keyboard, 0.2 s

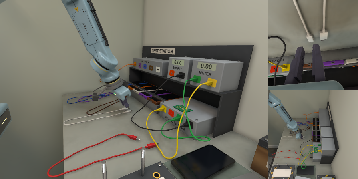R -40 228 563, 36 91 21, -50 0 86, 17. Base. Camera 275, 1 28 96, 100 -2 0

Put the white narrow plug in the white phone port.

> d1 f4 w1
